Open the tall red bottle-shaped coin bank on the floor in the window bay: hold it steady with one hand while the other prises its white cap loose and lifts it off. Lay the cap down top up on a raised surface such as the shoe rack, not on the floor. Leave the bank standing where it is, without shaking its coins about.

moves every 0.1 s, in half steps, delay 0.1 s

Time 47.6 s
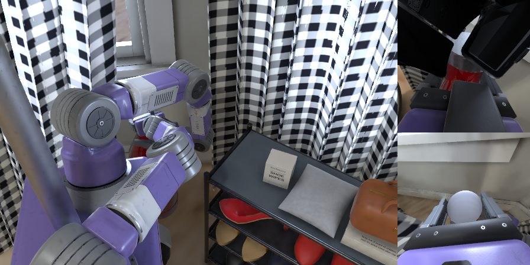C547 R446744491464553577590497543076e481672384 L442761490408520532532495595081e487676456

R499500499499498504490
R500496500496498507500
R499494499496500507500
R499492499496500507500
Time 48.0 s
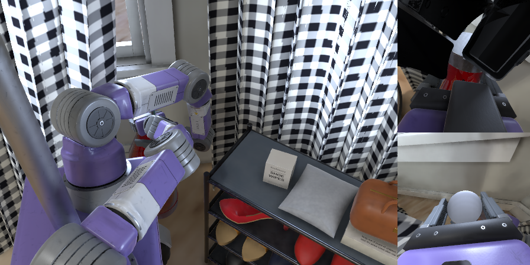C547 R446743491463553576590501544076e480670385 L442761490407520532532495595081e487676456

R500494497 L501500499500502500500
R500494500
R501494499
R499490499501500499500
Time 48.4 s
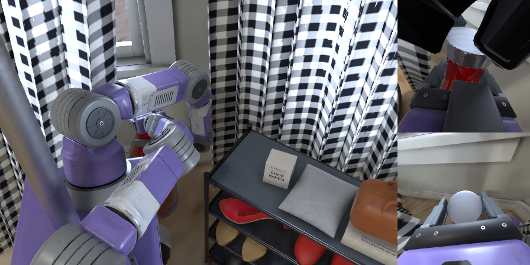C547 R445742491462553576590502544076e480668386 L443761490408520533533495594081e487676456

R500486500503500497500
R500484500503500494500
R496482496
R493482496503500497500
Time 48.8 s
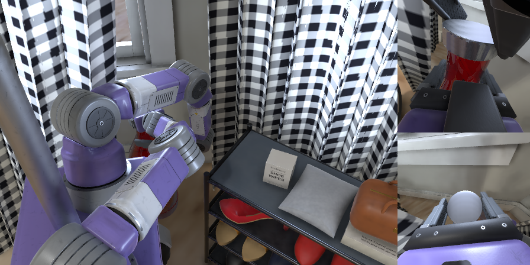C547 R445738491463553576590499544076e483668384 L442761490408520533533495594081e487676456

R494488497
hold
hold
R511502474499498499500
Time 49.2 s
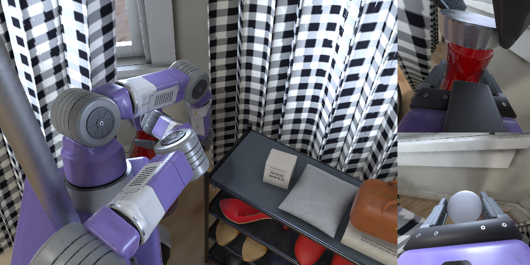C547 R444737490464553577590498544076e485668383 L442761490408520533533495594081e487676456

R518504446497496500500
R527502424497494500500
R531504408497492500500
R534504400496492502500 L497502503499498499500
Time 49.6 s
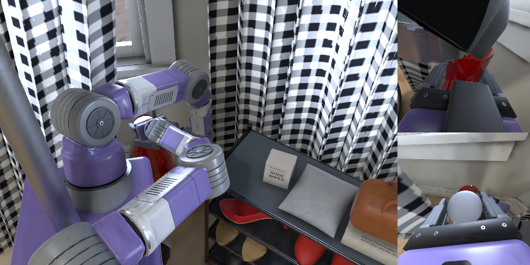C547 R450737475461554575588498547076e502672370 L442761490408520533533495594081e487676456

R536504397494492500500 L496502507497494500500
R546502404 L495502511497490500500
R560494413496502502500 L493504513497486500500
R579484434496510502500 L491504516496486499500
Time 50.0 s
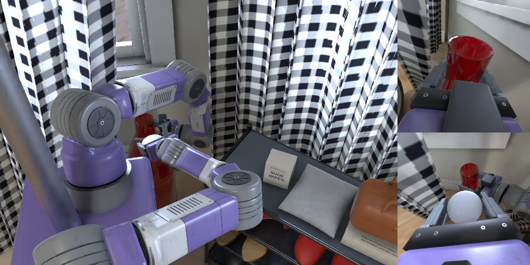C547 R460737454460556573587500549076e516671352 L441761492405520525525498597081e484678458

R593476453497518500500 L489504514496486499500
R601472466499524499500 L491502513497488500500
R604470471500526500500 L495502509499492499500
R607474471500528500500
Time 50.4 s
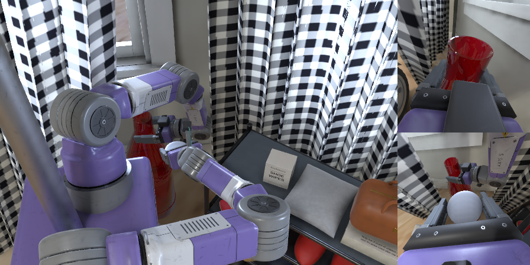C547 R482731445472557578594500534076e524667336 L439761495404522516517501599081e479680460

R607484468500532500500 L499502501
R605496467500534500500
R604504468500536500500
R598508471500536500500
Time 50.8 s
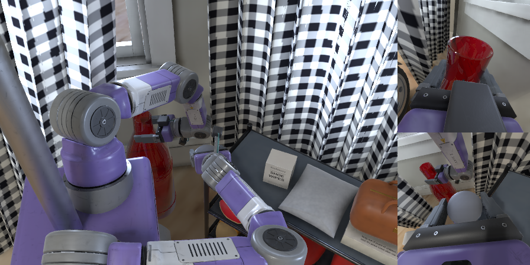C547 R505729437493557582600500509076e526671320 L439761495404522516516501599081e479680460

R588508473500532500500
R571506477500526500500
R552508483500520500500e492530473
R527520492
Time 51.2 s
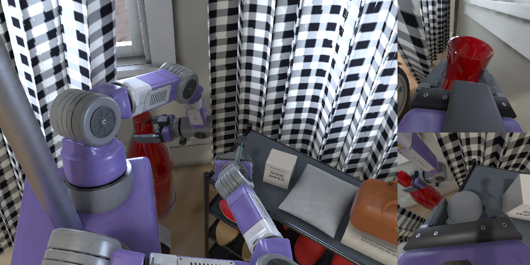C547 R521731432509557582599500489076e525678312 L439761495404522516516501599081e479680460

R507536498
R500538500
R500532500
R500522500
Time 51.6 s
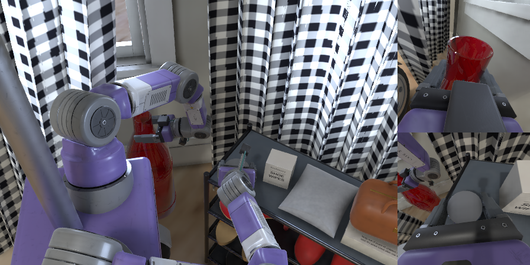C547 R522738432510557582599500488076e523683312 L439761495404522516516501599081e479680460

R500516500
hold
R500504500
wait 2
R500504500499502499512 L500502503500500500513
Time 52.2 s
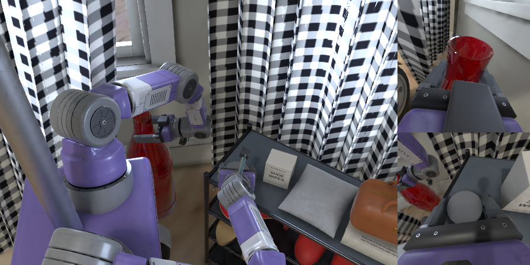C547 R522740432510556582599500488076e523685312 L439761495404522516516501599081e479680460

hold
R500504500500500500500
hold
hold
